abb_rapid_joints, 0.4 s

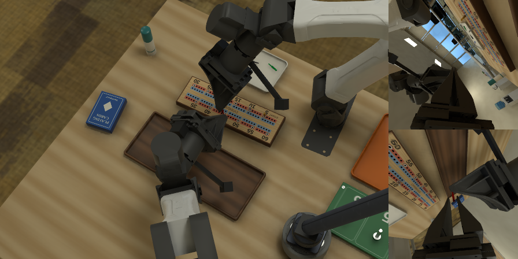R joints 18 -31 129 47 72 33, 262 -156 926, 42 46 -78, 4 85 52, 16. L joints 51 14 131 -47 51 30, 251 -134 905, -1 -99 -12, 82 6 -57, 1. Camera -51 372 2055, 27 -36 -89, -89 -45 -9
T_ROB_R: MoveAbsJ [17.6,-30.7,129.3,46.8,71.6,32.5], vmax, fine, tool0;
T_ROB_R: g_MoveTo 16.2;
T_ROB_L: MoveAbsJ [51.0,14.4,131.2,-46.7,50.9,29.7], vmax, fine, tool0;
T_ROB_L: g_MoveTo 1.2;

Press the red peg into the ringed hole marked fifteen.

T_ROB_R: MoveAbsJ [12.6,-13.7,116.8,61.0,61.3,21.2], vmax, fine, tool0;
T_ROB_L: MoveAbsJ [49.0,15.7,126.9,-41.7,41.4,11.6], vmax, fine, tool0;
T_ROB_L: g_MoveTo 0.0;
